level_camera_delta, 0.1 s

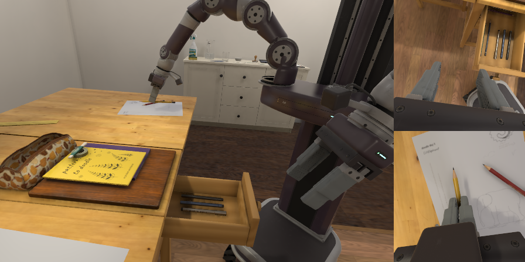R -194 304 966, -35 94 0, 2 1 100, 7. L 195 225 283, -50 87 4, 7 0 100, 60. Camera 492, 2 43 90, 100 -6 0

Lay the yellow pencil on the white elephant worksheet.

R498518505501500501493 L500500499
